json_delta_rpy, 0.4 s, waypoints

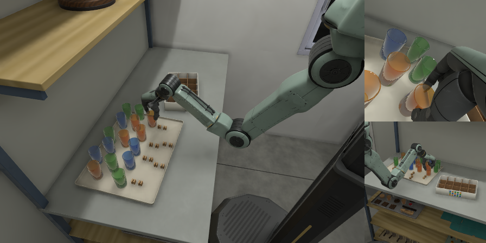R 671 189 82, 2 0 -100, 100 -4 2, 25, tips 19 25 148, 20 85 149, 8 52 84, -13 49 75. Base. Camera -2 673 817, 50 -52 -69, -72 -70 1

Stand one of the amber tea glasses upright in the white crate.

{"arm": {"position": {"x": 25.8, "y": -43.0, "z": 54.9}, "rotation": {"roll": 0.0, "pitch": -0.1, "yaw": 0.0}, "grip": 0.09, "thumb": {"thumb_x": 1.0, "thumb_y": 12.6, "thumb_z": -2.0}, "index": {"index_x": 1.5, "index_y": -11.5, "index_z": -2.1}, "middle": {"middle_x": 0.0, "middle_y": -0.1, "middle_z": -5.9}, "ring": {"ring_x": 0.0, "ring_y": 1.1, "ring_z": -4.4}}, "base": {"forward": -0.1, "left": 0.0, "turn_left": 0.0}}
